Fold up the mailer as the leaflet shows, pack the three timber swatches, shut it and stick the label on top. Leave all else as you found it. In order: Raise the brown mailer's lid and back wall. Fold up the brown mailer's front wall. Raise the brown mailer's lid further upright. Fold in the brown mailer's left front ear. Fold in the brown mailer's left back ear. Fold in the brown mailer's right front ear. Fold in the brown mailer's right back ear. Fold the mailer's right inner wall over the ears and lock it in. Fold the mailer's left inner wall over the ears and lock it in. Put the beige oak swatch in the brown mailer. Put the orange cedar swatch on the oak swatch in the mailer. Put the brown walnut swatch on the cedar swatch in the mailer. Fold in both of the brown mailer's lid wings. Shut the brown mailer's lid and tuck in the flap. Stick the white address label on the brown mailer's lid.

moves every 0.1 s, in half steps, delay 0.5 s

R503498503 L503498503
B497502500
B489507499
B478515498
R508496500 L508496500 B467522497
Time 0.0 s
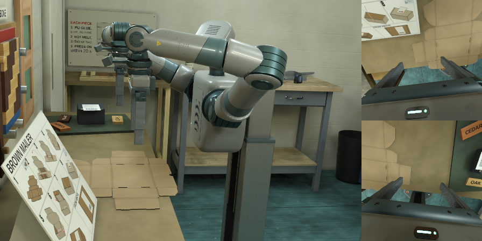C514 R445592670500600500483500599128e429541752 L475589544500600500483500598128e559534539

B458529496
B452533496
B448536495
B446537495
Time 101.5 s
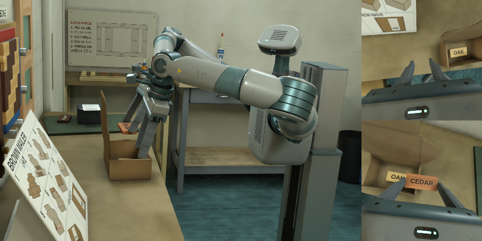C514 R459609633456589488472500596109e492534725 L477603551475596511476483596050e571549509

R502504483
hold
R501500499
hold
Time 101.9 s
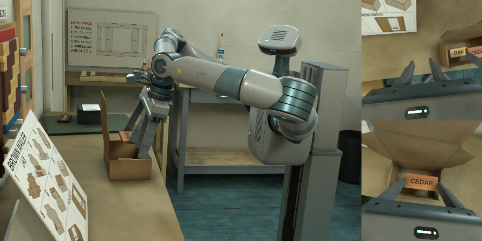C514 R462611613456589489475500597109e493536704 L477603551475596511476483596050e571549509

hold
hold
R501530501
R501562501
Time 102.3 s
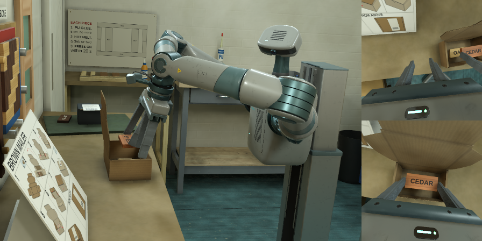C514 R462612610456589489475500597109e493537702 L477602551475596511476483596050e571549509

R501590501
R501594501e480550486
R503578503e484540488
R503556503e490528490 L503496503
R503532503
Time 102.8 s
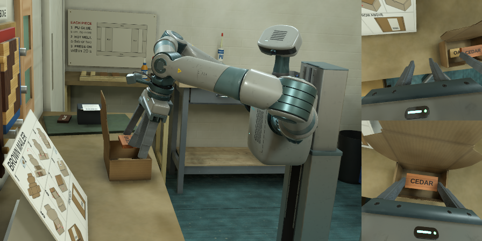C514 R462613610456589488475500597109e493537702 L477602551475596511476483596050e571549509

R503518503500500500514
R501508501
hold
hold
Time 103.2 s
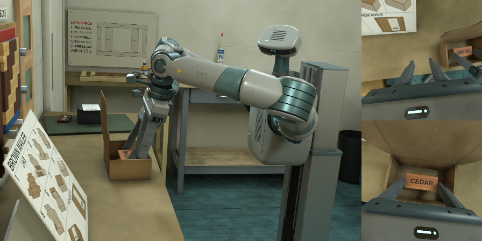C514 R462628610456589489475500597109e490545700 L477603551475596511476483596050e571549509

hold
hold
R502466504
R500432506
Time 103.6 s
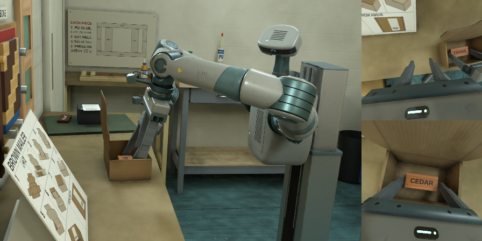C514 R462632610456589488475500597123e489547699 L478602551475596511476483596050e571549509

R498392523
R495376545e518438553
R489396589500502500500e512444592
R483430625e506460622
R478464653500504500500e499480646
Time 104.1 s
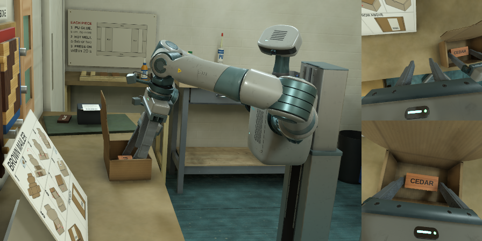C514 R462632610456589489475500597123e489546699 L477602551475596511476483596050e571549509

R475482665e502492654
R468488666500506500500e506502655
R460490664500506500505e512512650
R438492654e513524637
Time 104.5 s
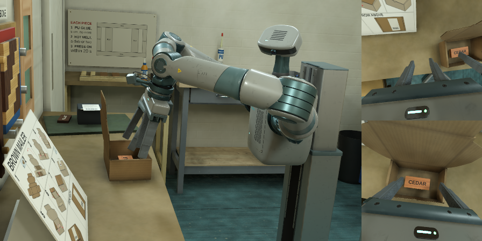C514 R461614616456589489475500597123e492537707 L478602551475596511476483596050e571549509

R418494646501506499500e513530623
R401496638e512536606
R393496633501506499500e512538592
R391498631e512540580
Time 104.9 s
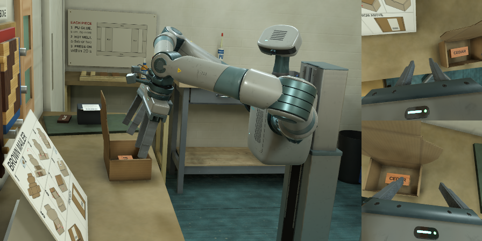C514 R457610641455589489477501597123e493534732 L477602552475596511476483596050e571549509

R391496628501506501500e512538572
R390496630500506503500e510538562
R390496630500506503500e508536552
R390496630e507534542
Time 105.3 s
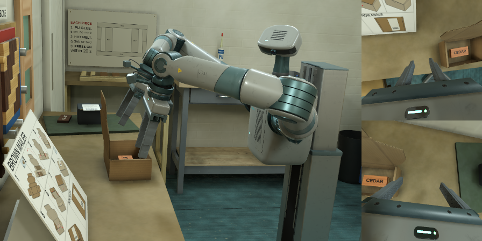C514 R445609665455589490480501598128e495538754 L477602551475596511476483596050e571549509

R390496630501506501500
R391494628
R390496630500506503500
R391496628499506501500
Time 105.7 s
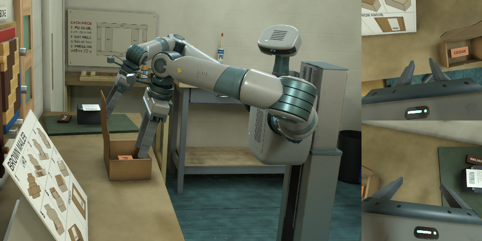C514 R427608686456589491482500598128e497544767 L477602551475596511476483596050e571549509

R391496628e480532486
R391496628501506501500e472528468
R391498626e466530451
R395518618502506504500
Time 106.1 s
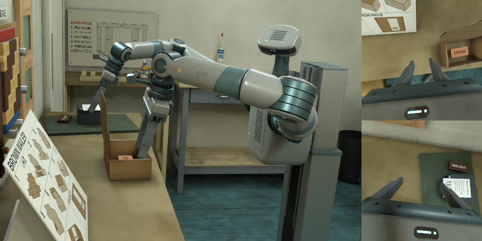C514 R407608709456589493485500599128e498551774 L477602551475596511476483596050e571549509

R408544605
R435562574500504503500
R466564542
R488548516501502501500
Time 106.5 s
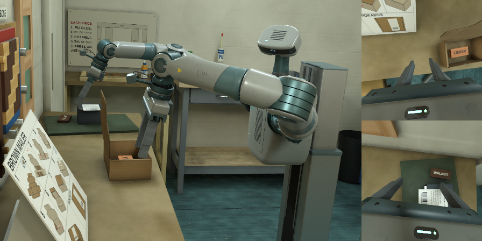C514 R391608728456589493487501599128e496555773 L477602552475596511476483596050e571549509

R497528503
R503514500
hold
hold
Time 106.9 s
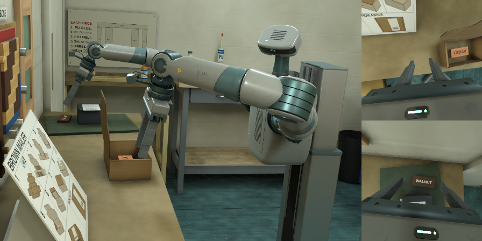C514 R376613745455589494489501599128e490563764 L477602551475596511476483596050e571549509

R503498500
hold
hold
hold
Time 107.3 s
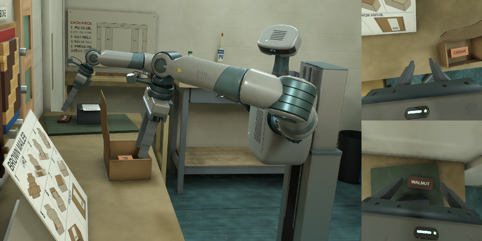C514 R374620748455589495490500599128e489567764 L478602552475596511476483596050e571549509

hold
R503498497
hold
hold
R504498498
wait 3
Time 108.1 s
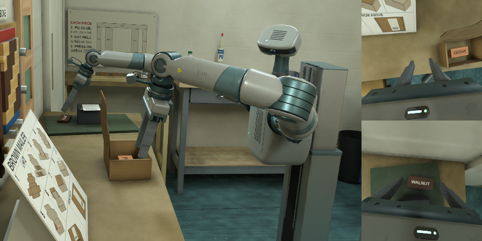C514 R374620747455589495490500600128e489567764 L477602552475596511476483596050e571549509

R503532500
R503562497
R503574497e496534502
R503562500
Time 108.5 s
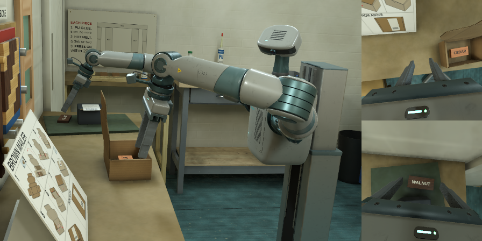C514 R374620747455589495490500599128e489567764 L477602552475596511476483596050e571549509

R503534500
R504516501500500500467
hold
hold
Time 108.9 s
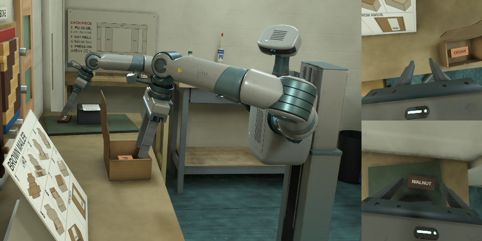C514 R374626747455589495490500600128e489569765 L478602551475596511476483596050e571549509

hold
R504496501
R504468501
R504432498
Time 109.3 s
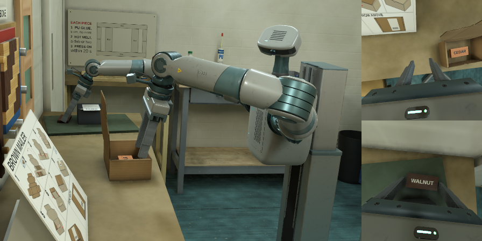C514 R374632746455589495490500600109e488572766 L477602552475596511476483596050e571549509

R510386490
R522362477
R547382451500498500500e521434509
R572422425500496500500e530440532
R594462402500496500500e535450544
R608484384499494499500e533460540
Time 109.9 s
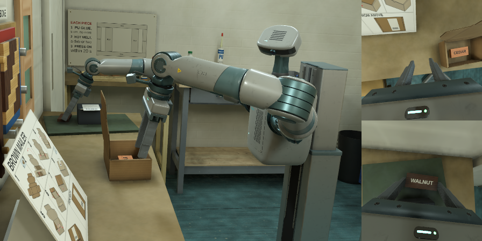C514 R374629747455589495490500600109e489570765 L477602552475596511476483596050e571549509

R617496374499494499500
R622500367499494499500
R622500367499494499500
R622500367499494499500e505470489
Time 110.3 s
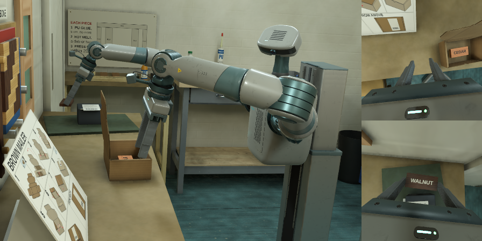C514 R379610740454589495489500599109e492560767 L477602551475596511476483596050e571549509

R622500367499492499500e501466476
R622502367e496462463
R623500366500492497500
R622500367
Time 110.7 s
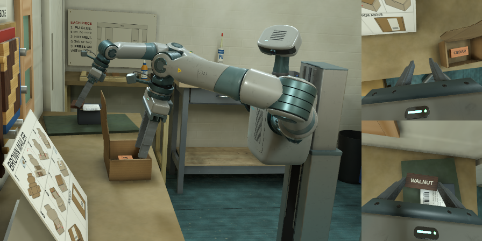C514 R396608721454589494487500599109e497553773 L477602552475596511476483596050e571549509

R622500367500494497500
R622502367499494499500e484466424
R620500369499494499500e484464413
R619500367499492499500e487462404
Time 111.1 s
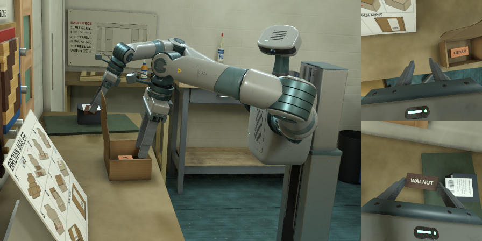C514 R415608699454589493484500599109e499548771 L477602551475596511476483596050e571549509

R610500362e483466387
R594500355499494499500e483472370
R574500344e484480355
R556498337500496500500e488488342
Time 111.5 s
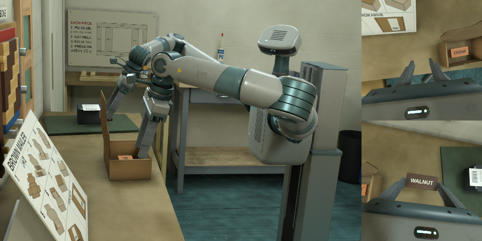C514 R434609677455589492481499598109e496542762 L477602551475596511476483596050e571549509

R544500332e494498336
R536502329499496501500e502506333
R528508349e505514353
R519514382
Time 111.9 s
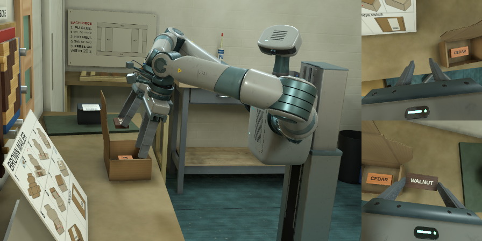C514 R452609654456589490477500597109e494535744 L478602551475596511476483596050e571549509

R510514426
R503510459
R501504482
hold
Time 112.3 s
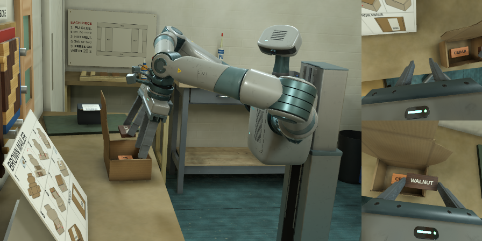C514 R460609624456589490476499597109e493534711 L477602551475596511476483596050e571549509

hold
hold
hold
hold
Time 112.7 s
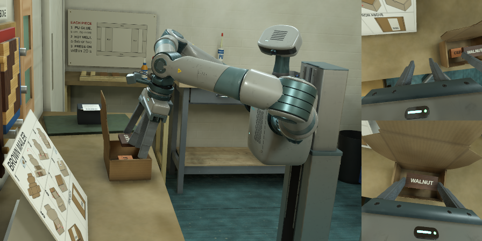C514 R462612611456589489475500597109e494536703 L477602551475596511476483596050e571549509

hold
hold
R502498504
R500498506
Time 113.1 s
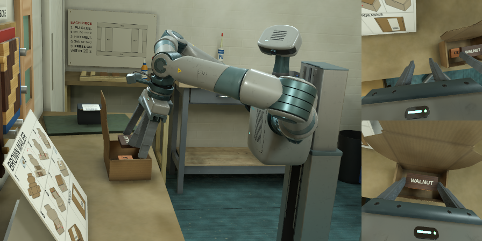C514 R462612610456589489475500597109e494536702 L477602551475596511476483596050e571549509

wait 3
R503502503
R503524503
R501550501
R501570501
R501576501e484540488
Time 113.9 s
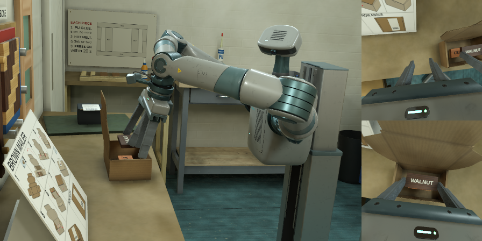C514 R461612610456589489475500597109e493536702 L477602551475596511476483596050e571549509

R503564503e487532490
R503548503e490526490
R503530503e493518496
R503518503500500500513
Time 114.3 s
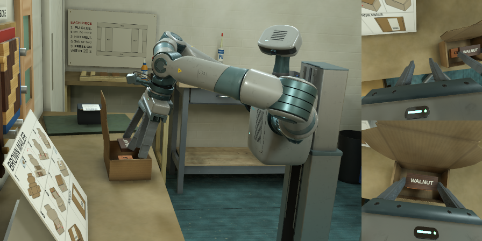C514 R461617610456589489475500597109e493538702 L478602551475596511476483596050e571549509

R500508503
hold
hold
hold
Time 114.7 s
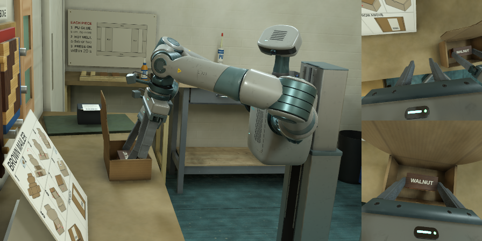C514 R462627610456589489475500597109e490543700 L477602551475596511476483596050e571549509

hold
hold
L503496503500500500500
L503496503
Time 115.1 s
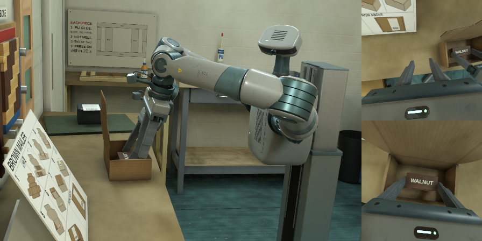C514 R462628610456589488475500597113e490544700 L478602551475596511476483596050e571549509

hold
R501498501
hold
hold
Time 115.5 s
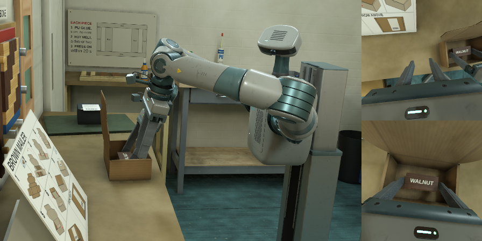C514 R461629610456589489475500597122e490545700 L477602551475596511476483596050e571549509

R504466504500498500500 L497496506497514497500
R504432507499496499500 L490494507496528493510
R503396525497482500500 L483492512491546489500
R502386547494466500500e502458599 L476490513490558487500e436480535
R499404571492446500500e493476643 L473488516488566486500
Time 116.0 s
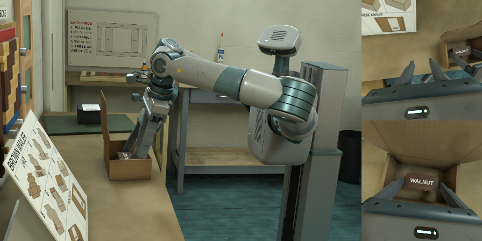C514 R461629610456589489475500597122e490545700 L477602551476596511476483596050e571549509

R493430585490434499500 L472488515487568485500
R484452592490426499500 L472488515486570486500
R474462594490424499500 L472490512486570486500
R460466591490424499500 L471488511486570486500
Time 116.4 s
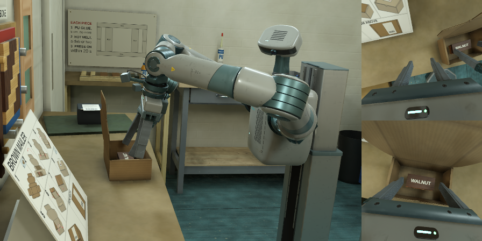C514 R462619612457589486470501595122e491541703 L476602552481598512492486599060e567548511

R450464590489424500500 L472488509487570485500
R441464590489424500500 L472486509487570485500e425488561
R440464592489422500500 L472488509487570485500e429488562
R437466589490422502500 L472488509486570486500
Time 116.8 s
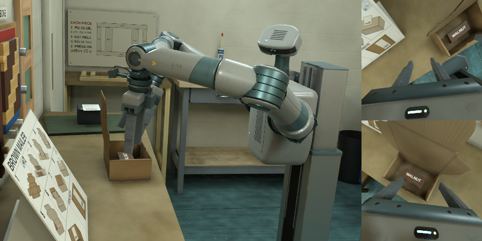C514 R460606627468588464434506575122e489542735 L470600554495599509534493594060e553544520

R437466581490422502500 L472488509486568486500
R433472550490426502500 L469488509487566485500
R431478514490430502460 L466488512488562486500
R436488483492440500460e466516373 L464490518490554487500
